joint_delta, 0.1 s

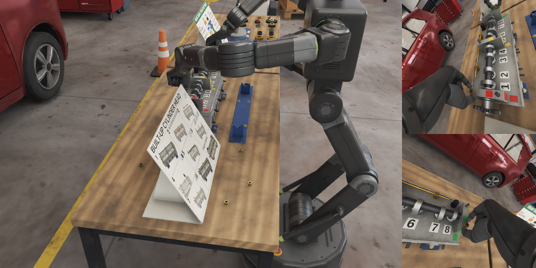R joints 102 63 -120 120 46 -65 89, 451 -296 190, 0 0 -100, 96 -30 0, 9, tips 16 30 125, 16 63 126, 6 44 69, -10 41 62, -22 40 56. L joints 93 38 -108 92 95 -37 -6, 517 92 189, 0 1 -100, -54 84 0, 7, tips 15 -31 124, 15 -62 125, 6 -43 68, -10 -42 60, -22 -39 55. Torso joints 381. Base. Camera 200 1379 860, 16 -82 -55, -98 -18 -1

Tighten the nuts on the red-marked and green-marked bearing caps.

R531538465491521624337499t500500500i500500500m500500502r500500502l500500502 L555488423554328528825501t500500500i500499500m500499504r500502504l501500501 B500500500
